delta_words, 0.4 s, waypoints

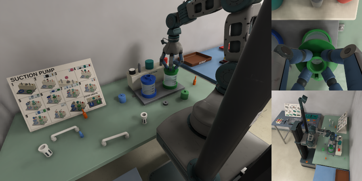R 192 373 734, 0 100 0, 95 0 -32, 31, tips 0 -24 156, 24 0 156, 0 25 156, -25 0 156. Base. Camera 534, -5 59 81, 100 9 0

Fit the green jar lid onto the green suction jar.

R down 7 near 1 close 13t500500501i500500501m500500499r500500499 B500500500
